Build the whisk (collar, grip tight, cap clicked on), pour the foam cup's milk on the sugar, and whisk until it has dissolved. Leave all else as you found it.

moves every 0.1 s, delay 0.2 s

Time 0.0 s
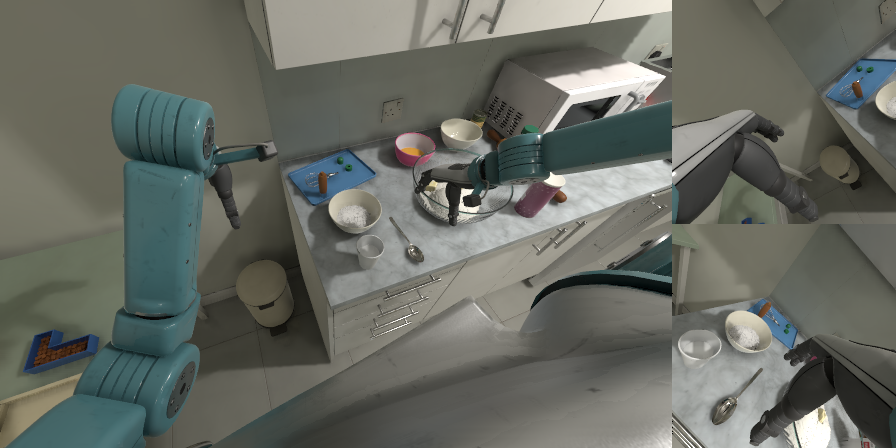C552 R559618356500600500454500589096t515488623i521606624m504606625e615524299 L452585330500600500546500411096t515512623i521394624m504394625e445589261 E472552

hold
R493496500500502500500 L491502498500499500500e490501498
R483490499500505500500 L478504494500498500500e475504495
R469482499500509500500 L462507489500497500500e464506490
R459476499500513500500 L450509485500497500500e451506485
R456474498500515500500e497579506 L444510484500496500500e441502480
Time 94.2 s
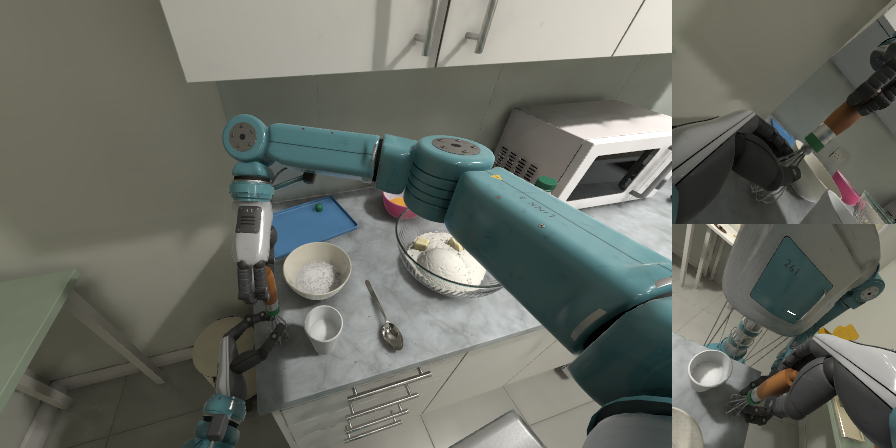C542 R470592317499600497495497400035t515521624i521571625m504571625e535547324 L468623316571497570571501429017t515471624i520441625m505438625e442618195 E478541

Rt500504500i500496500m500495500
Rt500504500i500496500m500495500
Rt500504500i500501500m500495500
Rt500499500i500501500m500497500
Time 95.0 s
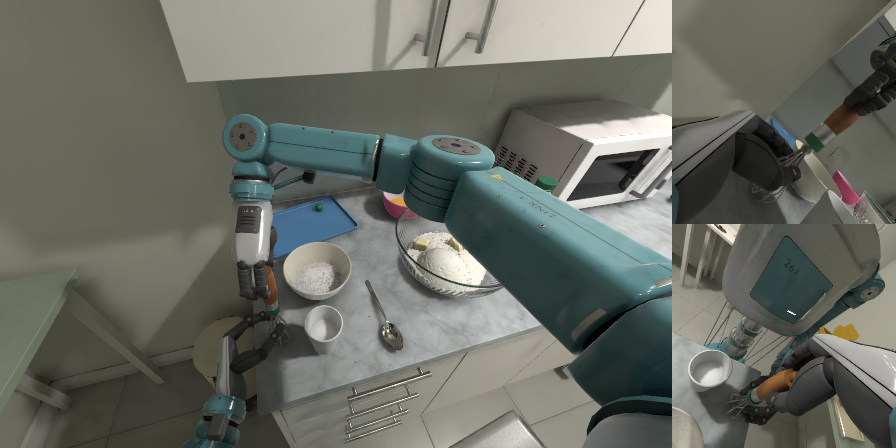C542 R470592317499600497495497400023t515527625i521566625m504564626e535547324 L468623316571497570571501429017t515471624i520440625m505438625e442618195 E478541

R500500500500521500500i499492498e523499505
R501500500500535499500t502512497
R501500500500546499500t502513496i500491498m501495498e547498506
R500501500500552500500t502515495i500490497 Lt499476491i500517493
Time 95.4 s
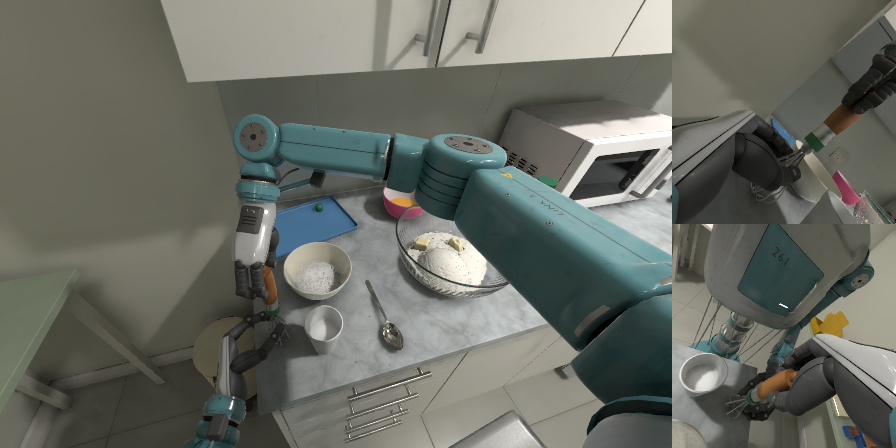C542 R470592317499600498467498406022t514528624i521566625m504564625e543547326 L468623316571497570570501429017t515471624i520440625m505438625e442618195 E478541

R500500500500554500500t502517495i499489497m501494498e548488501
R500500500499551500500m500494498
R500500500499545500500i499489497e528473497
R500500500500541500500
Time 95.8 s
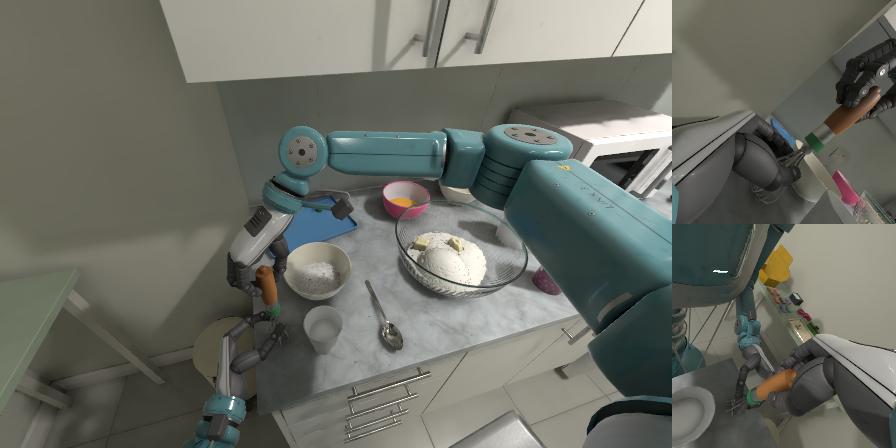C542 R470592317499600498408498460022t515528624i521566625m504564625e561543327 L468623316571497570570501429017t515471624i521440625m505437625e442618195 E478541

R500500499500540500500
R500501499499539500500e503495499
R500501500499540500500e498517502
R499500501500545500500e486519503
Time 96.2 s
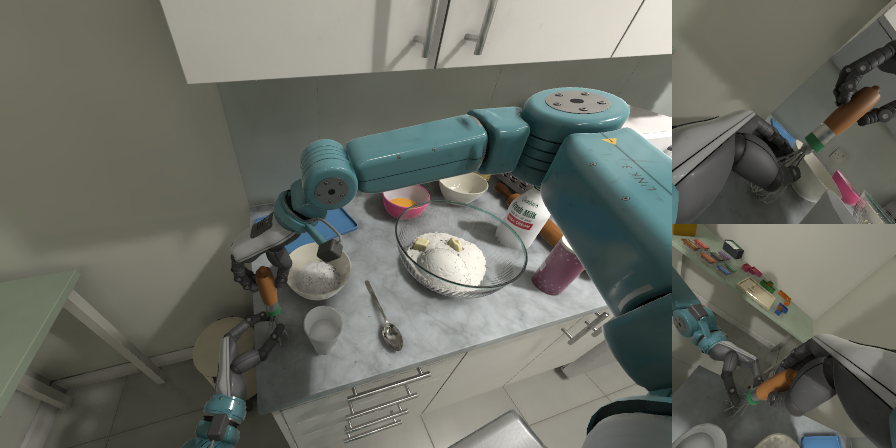C542 R470593317499600499400499509021t514528624i521566625m504563625e566534326 L468623316571497570570501429017t515471624i521441625m505437625e442618195 E478541

R499500501500550499500
R498500501500553499500
R498500501500555499500e450499500
R499500501500555499500e446493496
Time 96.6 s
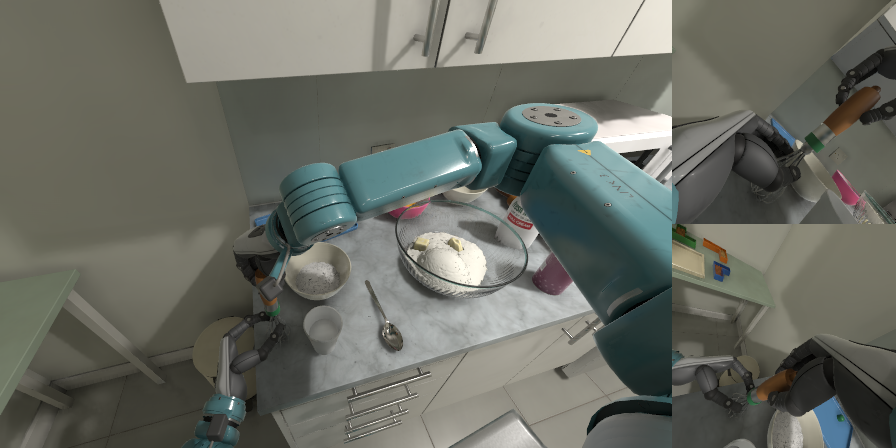C542 R470593317499600499429500570021t514528624i521566625m504563625e557539327 L468623316571497570571501429017t515471624i521440625m505437625e442618195 E478541

R500500500500555499500e444488491
R500501500500555498500e444476485
R500501500500555498500e448464479 Le500500501
R500500501501555498500t504517495e452465475
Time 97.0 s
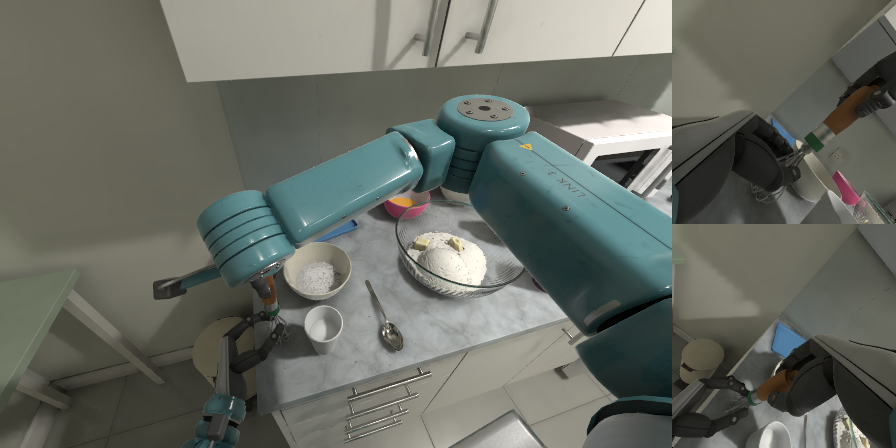C542 R470592317499600499500501600021t514528624i521566625m504564625e535533324 L468623316571497571571501429017t515471624i521440625m505437625e442618194 E478541

R500500501501555499500e461481478
R500500501500554499500e467499483
R500500501500552499500
R500500500500543499500e482510492
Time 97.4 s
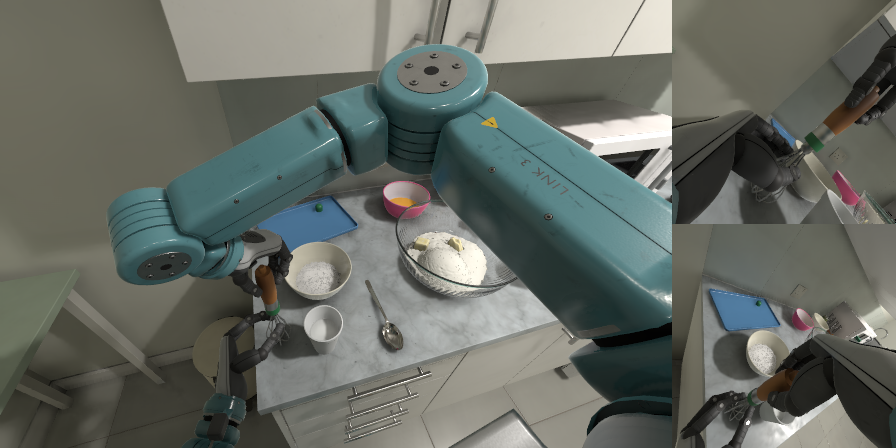C542 R470592317500600500571500570022t515528624i521566625m504563625e518525315 L468623316571497571571501429017t515471624i521440626m505437625e442618195 E478541

R500500500500531499500e485492488
R500500500500517500500e491484489
Rt505515496i499490497m500495498
R500500501t505517496i499489497m500494498
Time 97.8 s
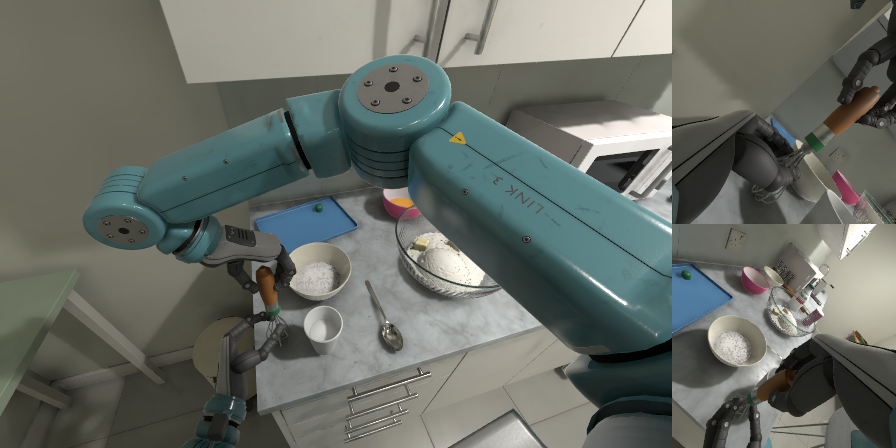C542 R470592317501600499596499529021t513528624i522566625m504564625e512523311 L468623316571497570570501429017t515471624i521440626m505437625e442618195 E478541

Rt506517495
hold
hold
hold
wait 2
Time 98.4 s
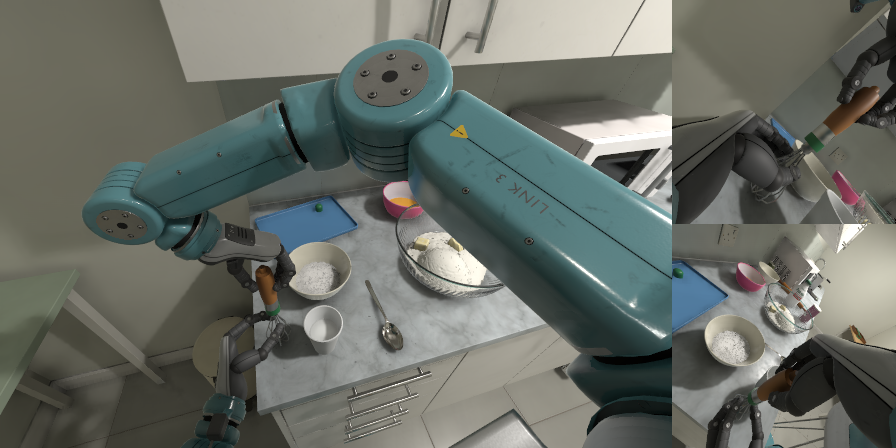C542 R470592317501600499596500530021t513529624i522566625m503564625e512523311 L468623316571497570570501429017t515471624i521440626m505437625e442618195 E478541

Rt503509498i499494498m501497499
Rt499500500i500499500m500499500
Rt500499500i500501500m500501500
Rt500499500i500502500m500502500
Rt501499500i500503500m500503500
Rt501498500i500503500m500503500
Rt502491500i500508500m500510500
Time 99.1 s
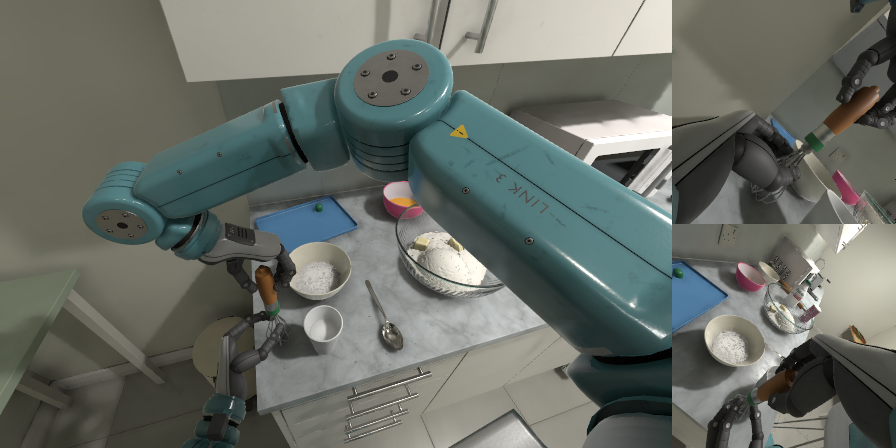C542 R470592317501600499596500529025t512526624i522568625m503565625e512523311 L468623316571497570570501429017t515471624i521440626m505437625e442618195 E478541

Rt502491500m500510500
Rt501493500
hold
Rt500499500m501501500
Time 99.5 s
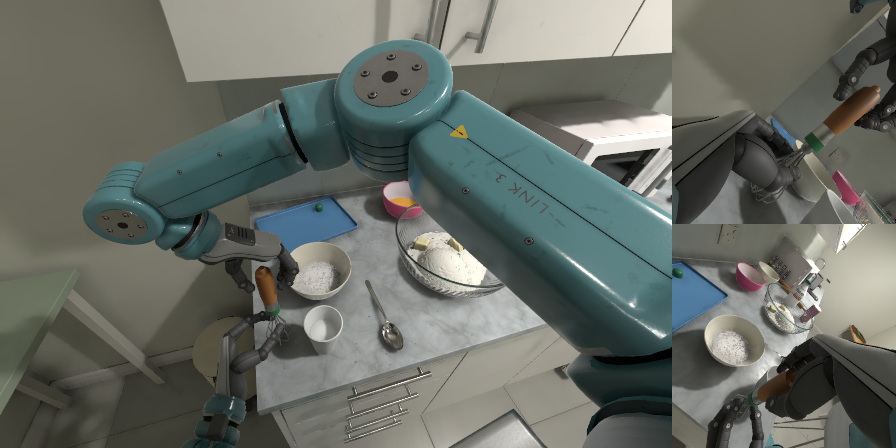C542 R470592317501600499596500529041t514519624i522575625m503575626e512523311 L468623316571497570571501429017t515471624i521440625m505437625e442618194 E478541

hold
R500500500500495500500t501500500
R500500500500486500500e507505506
R500500501499474501500e513513513
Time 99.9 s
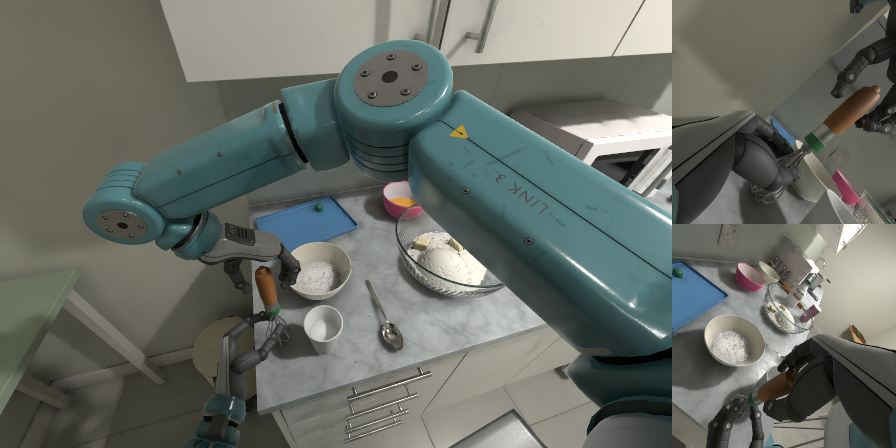C542 R470592317501600499595499532044t515517624i522576625m504577626e512523311 L468623315571497570571501429017t515471624i521440625m505437625e442618194 E478541

R500501501499464501500e518516516
R500500501499458501500e519499511
R500500501499456501500
R500499501499456503500e528483509
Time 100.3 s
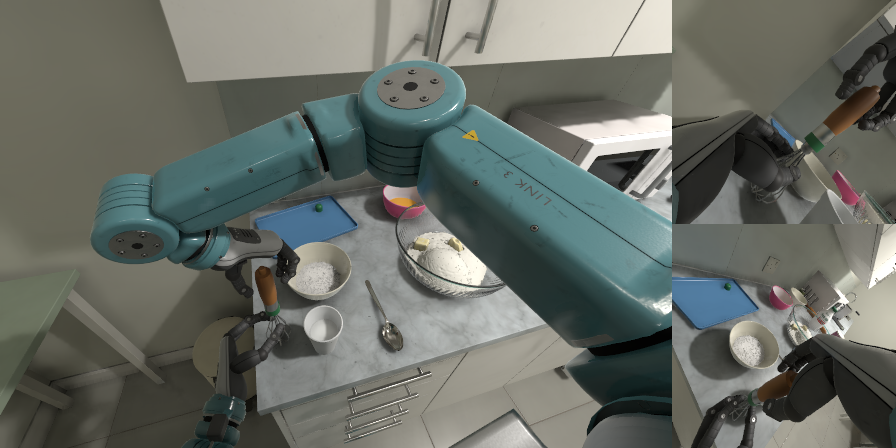C542 R470592317501600498563501577044t515517624i522576625m504577626e519526316 L468623315571497570571501429017t515471624i521440625m505437625e442618194 E478541

R501501500499457505500e534494513
R502501501498461513500
R504503503495467523500
R505503503491473532500
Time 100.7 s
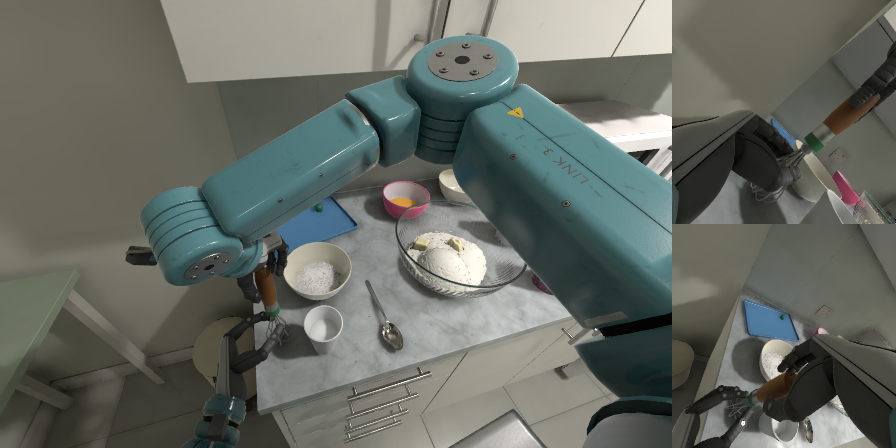C542 R470593318489599494508507599044t515517624i522576625m504577626e534523322 L468623316571497570570501429017t515471624i521440625m505437625e442618195 E478541

R506503503489478536500
R505504503487482539500
R505506504485485540500e578549486
R505507505484487540500e564545480
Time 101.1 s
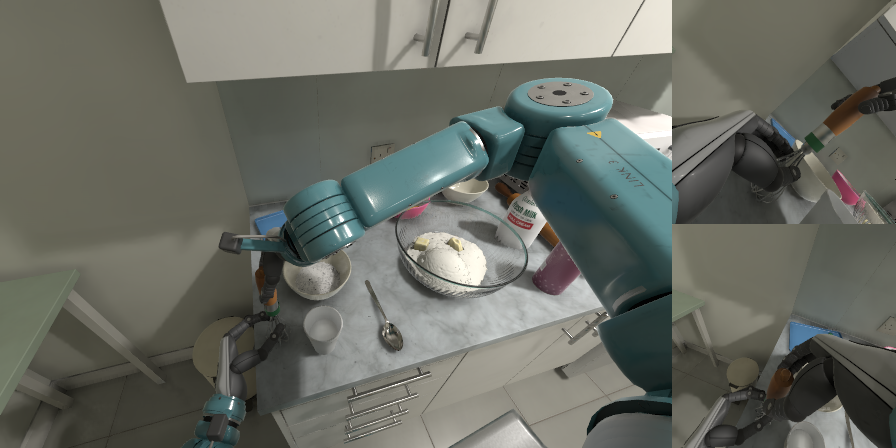C542 R470593317452583473474516595044t515517624i522576625m504577626e569537326 L468623316571497570570501429017t515471624i521440625m505437625e442618194 E478541

R504507505484487540500e545544479
R503509505483487540500
R502509506483488539500
R503509505485490534500
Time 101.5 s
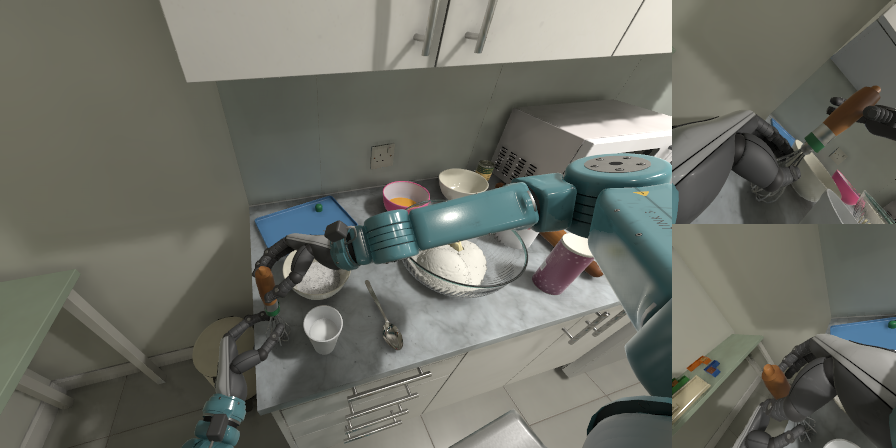C542 R470594317425537446446512583044t515517624i522576625m504577626e589556318 L468623316571497570571501429017t515471624i521440625m505437625e442618195 E478541

R502507503489493525500
R500505502494496514500
R499502502497499506500
hold
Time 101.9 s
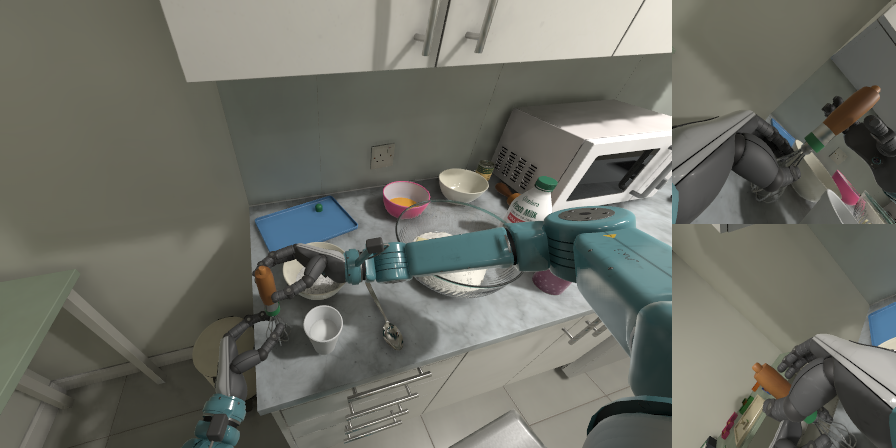C542 R471595318425500434434502575044t515517624i522576625m504577626e587569315 L468623315571497570571501429017t515471624i521440625m505437625e442618194 E478541

hold
Lt499477493m499510496
hold
R500500500
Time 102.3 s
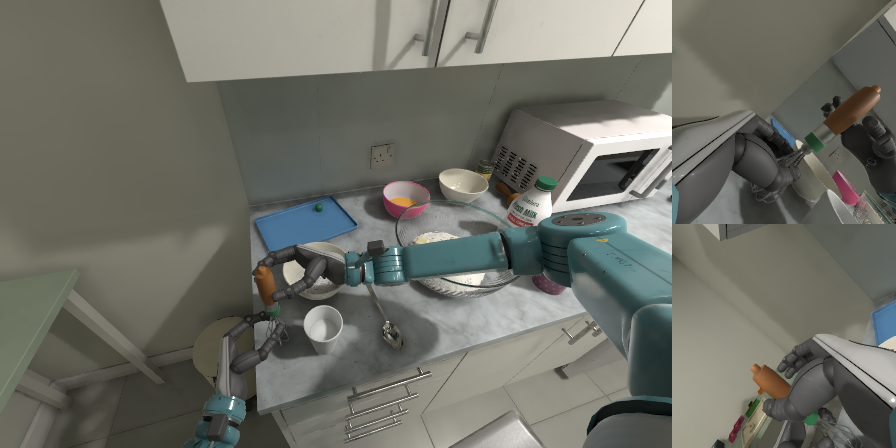C542 R471595318425498434434502575044t515517624i522576625m504577626e586570315 L468623316571497570571501429017t515471624i521440625m505437625e442618194 E478541

R500500499
R499500499501499499500
R499500499
R499500499
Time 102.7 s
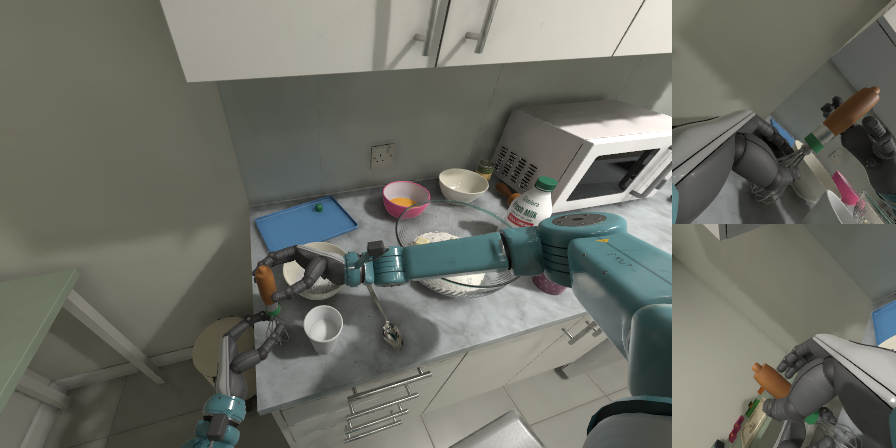C542 R471595318425499433433502575044t515517624i522576625m504577626e586570315 L468623316571497570571502429017t515471624i521441625m504437625e442618195 E478541

hold
hold
hold
Rt500505500i499495500m500494500
hold
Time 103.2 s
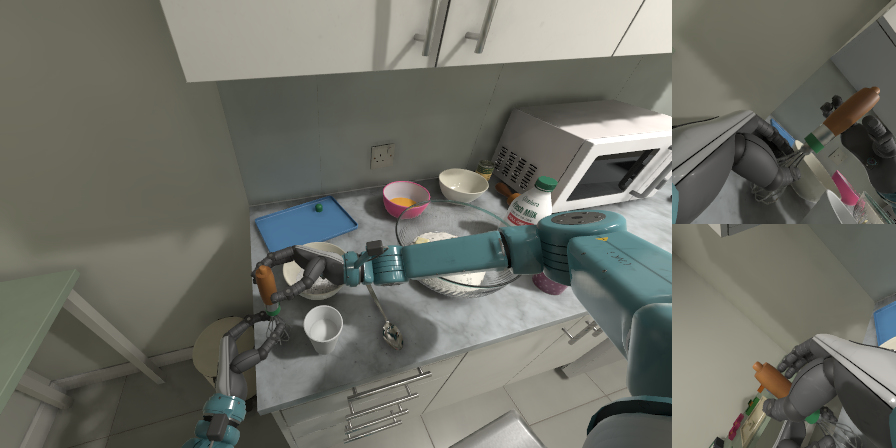C542 R471595318426499433433502574044t515517624i522576625m504577626e586570315 L468623316571497570571502429017t515471624i521441625m504437625e442618195 E478541

Ri500495500
Rt500504500i500495500m500494500
Ri500495500m500494500
Rt500504500i500495500m500494500
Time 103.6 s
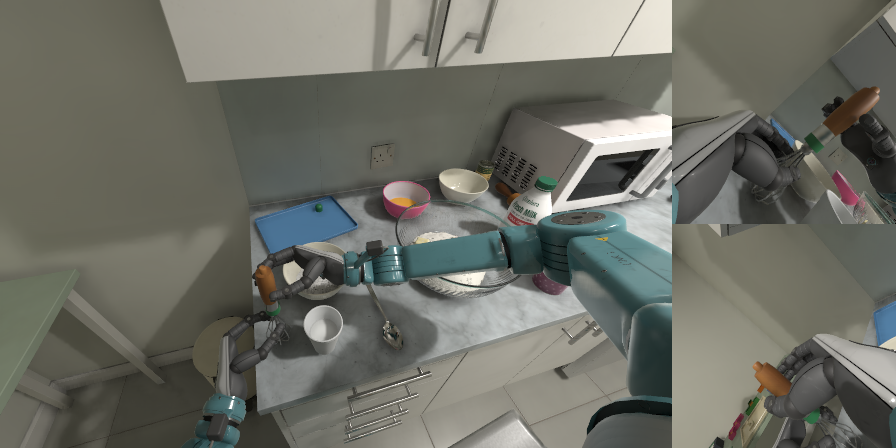C542 R471595318426499433433502574032t515522624i521569625m504569626e586570315 L468623316571497570571502429017t515471624i521441625m504437625e442618195 E478541

Rt500504500i500495500m500494500
Rt500504500i500495500m500499499
Rt500499500i500497500
Rt501514496i500491497m500494497
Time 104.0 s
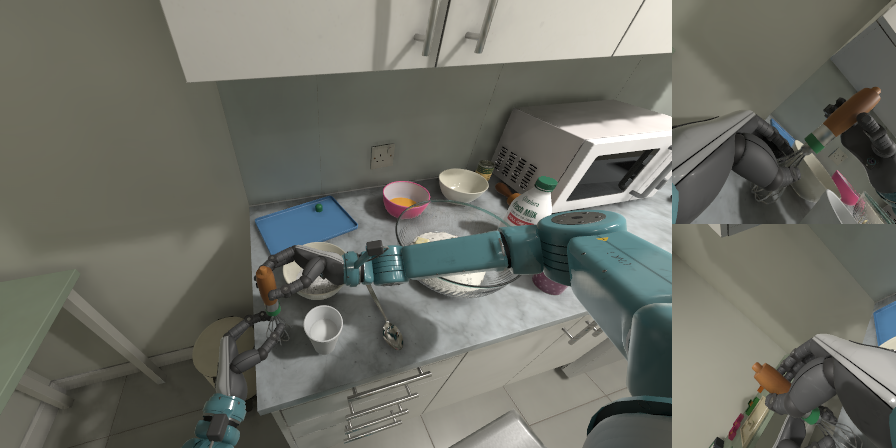C542 R471595318426499433433502574026t515524625i521565626m504565626e586570315 L468623316571497570571502429017t515471624i521441625m504438625e442618195 E478541

Rt502529490i499482493m500489496
Rt504539483i499476489m500485494
Rt504538484m500486495
Ri499476490
hold
Lt500476492
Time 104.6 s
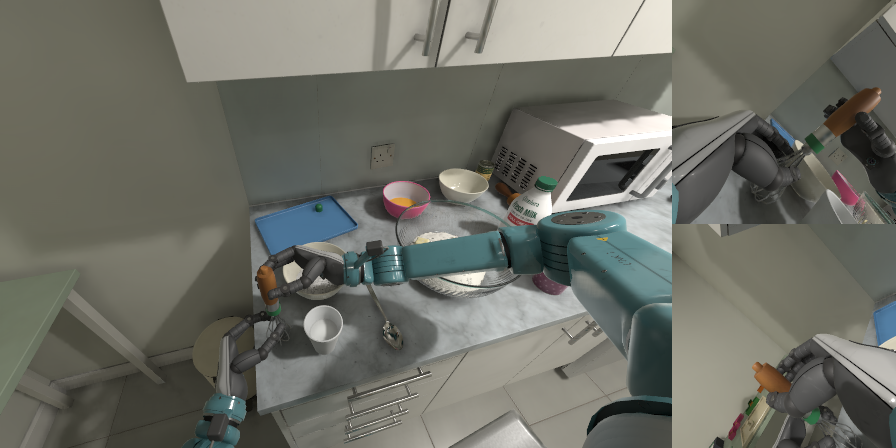C542 R471595317426500433433502574022t516526624i525562625m504563625e586570315 L468623316571497570571502429017t515472624i521441625m504438625e442618195 E478541

hold
hold
hold
R499498501t504540483i489478490
R499497501
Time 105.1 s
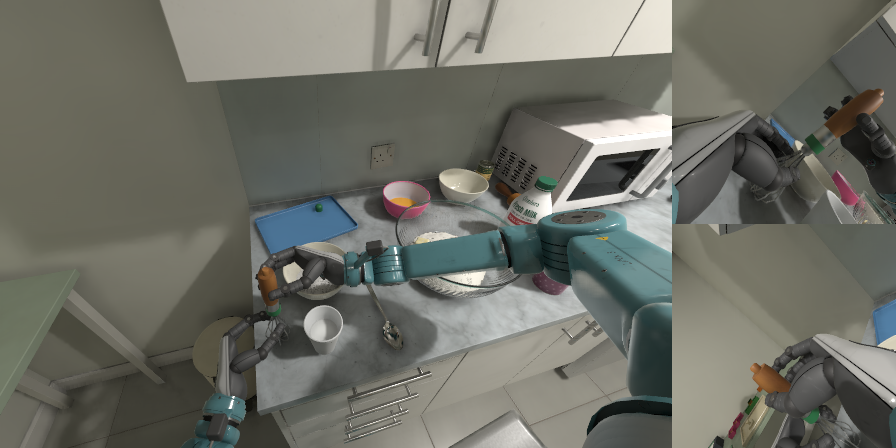C542 R471595318426500433433503574021t516525624i531560624m504562625e586569315 L468622316571497570570502429017t514471624i521441625m504437625e442618195 E478541

hold
Rt505540482i489477489
hold
R500498501501500501500
Rt508539482 Lt502472489i499520491m501512495
Lt503465484i499524488m501514493
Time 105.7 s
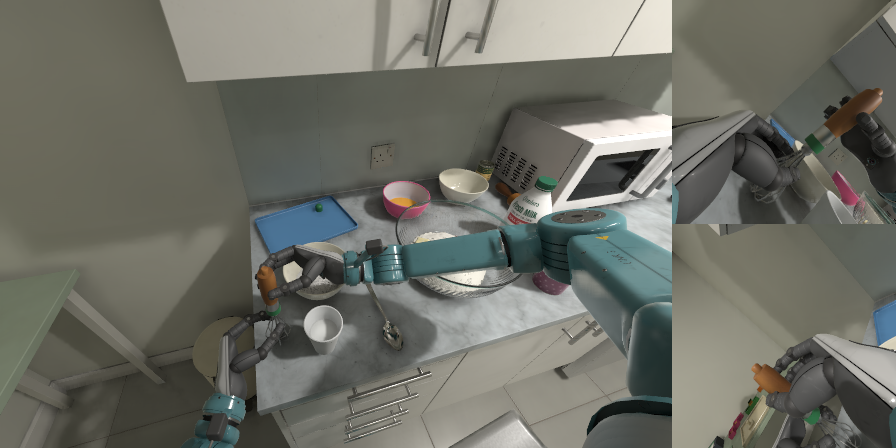C542 R471595318426500433433502574022t515526624i525562625m503563625e586569315 L468622316571497570570502429017t514471624i521441625m504437625e442618195 E478541

Lt503464484i499525488
hold
hold
hold
Rt508539483i495475488
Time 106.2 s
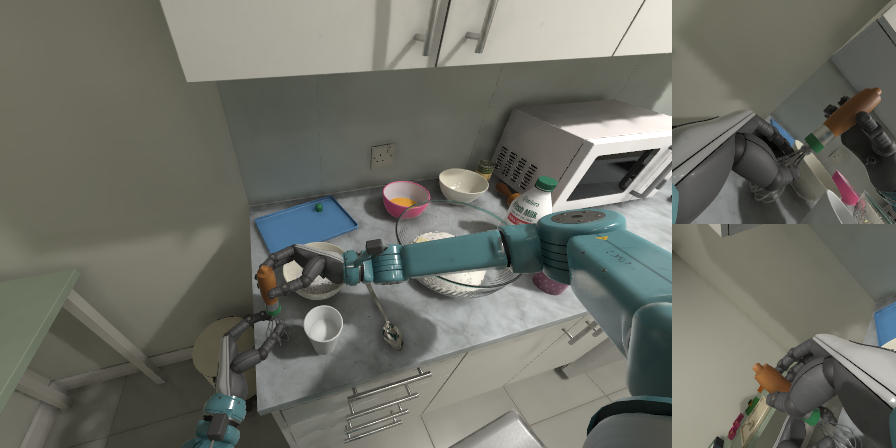C542 R471595318426500433433502574022t515526624i525562625m503563625e586569315 L468623316571497570571502429016t515470624i522441625m504437625e442618195 E478541

hold
Rt509539483
Rm502487494
Rt511538483i502474488
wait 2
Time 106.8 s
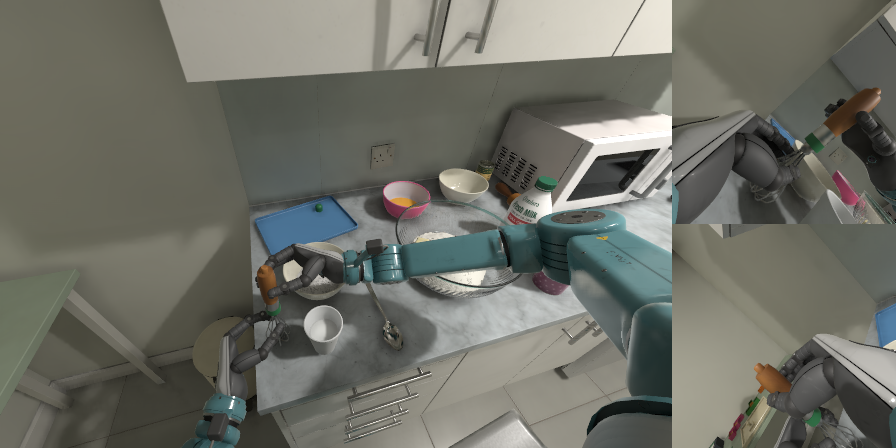C542 R471594318426500433433501574022t515526624i518562625m505563625e586569315 L468623316571497570570501429016t515470624i522441625m504437625e442618195 E478541

hold
hold
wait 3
R500499499499505500500
R501499498499510500500
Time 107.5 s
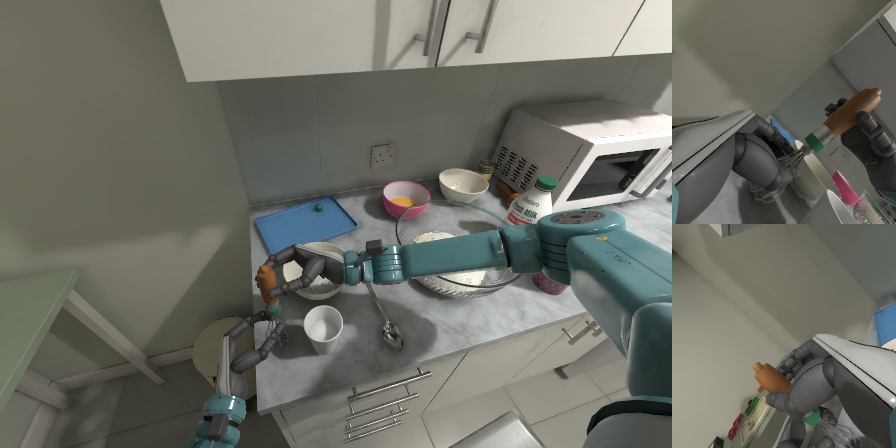C542 R471595318426500433433501574022t516526624i521562625m505563625e586569315 L468623316571497570570502429016t515470624i522441625m504437625e442618194 E478541

R502499498499514500500
R501498497500515499500
R501498497500516499500
R501498497499516500500
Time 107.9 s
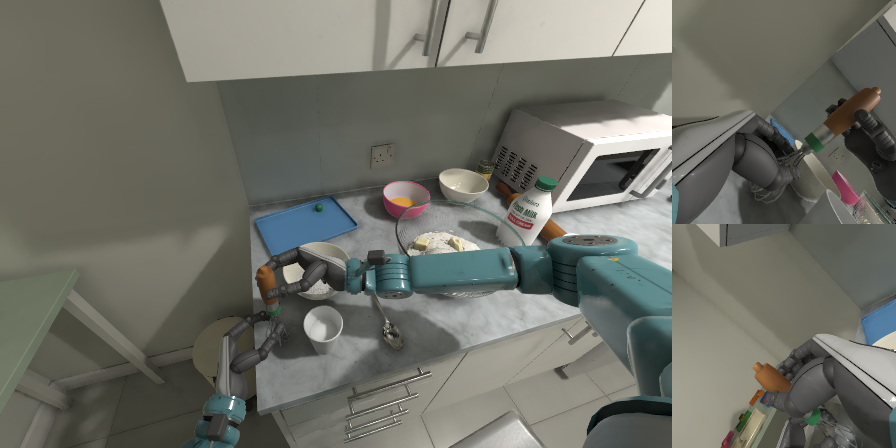C542 R470595317415500447447502585021t516526624i521562625m505563625e591580306 L468623315571497570570501429016t515470624i522441625m504437625e442618194 E478541

R502499497499517500500
R502499498500517500500
R502499499499518500500
R501499499499518500500
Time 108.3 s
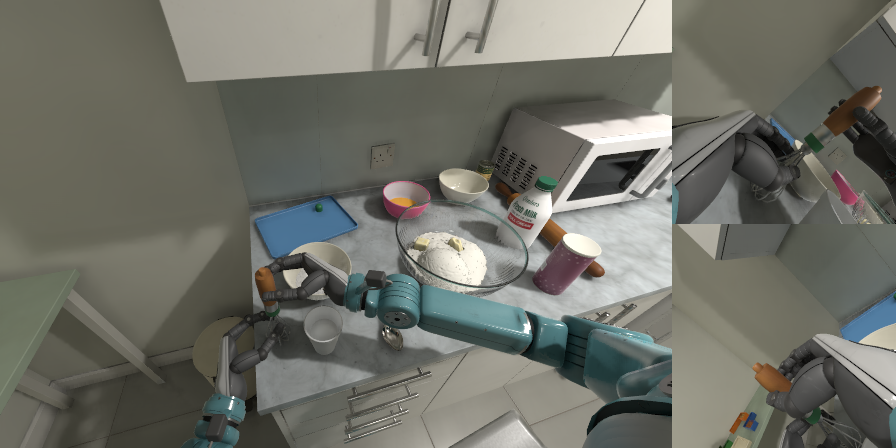C542 R471595317406501467467502594021t516527624i521562625m506563625e590602282 L468623315571496570570502429016t515470624i522441625m504437625e441618195 E478541

R500499499499519500500
R500499498499518500500
R500499498499516500500 Lt503466485i498526487m500516493
R500499498499513500500
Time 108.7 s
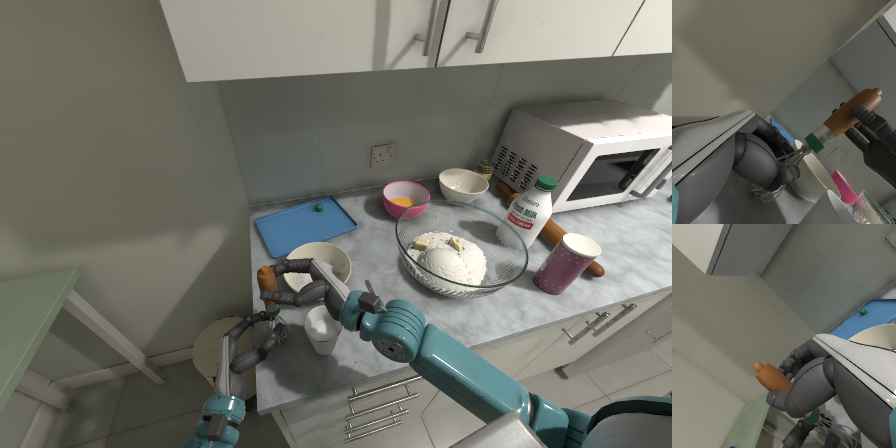C542 R471595317400501491491503600020t517528624i521562625m506563625e577615256 L468623316571497570570502429016t515470624i522441626m504437625e441618195 E478541

hold
R500500500500503500500
Rt500521489
Rt498520489m500499499
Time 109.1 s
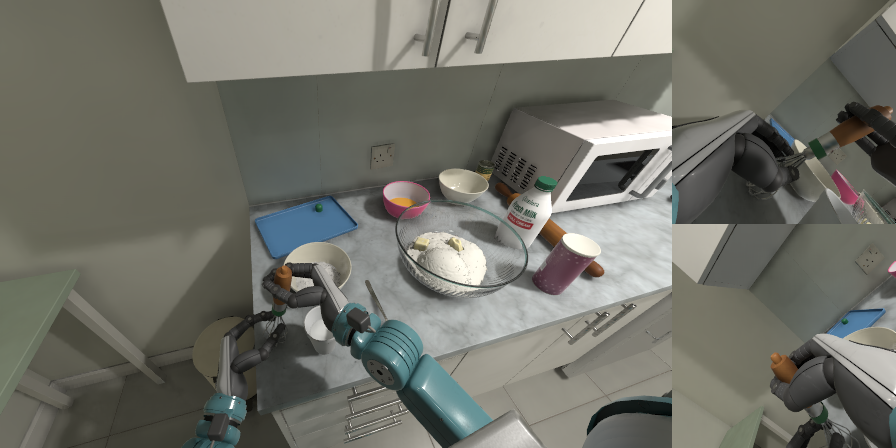C542 R471594317400501503503503600000t522543619i520552621m505552620e569617245 L469623316571497570570502429017t513471624i520441625m503437625e442618195 E478541

Rt497521489
Rt497521489i499483491
Rt497521489
Lt506464484m502515493
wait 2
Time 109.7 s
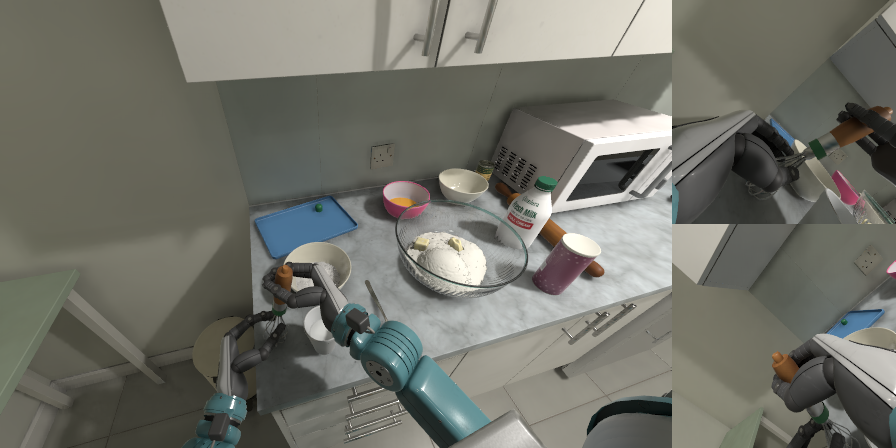C542 R471594317400501503503504600000t519544619i522553621m505551620e568617245 L469623316571497570570502429017t513471624i520441625m504437625e442618195 E478541

hold
Rt502520490
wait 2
R497500500501500498500
R495499499502500495500t499520489
R492499498502500493500
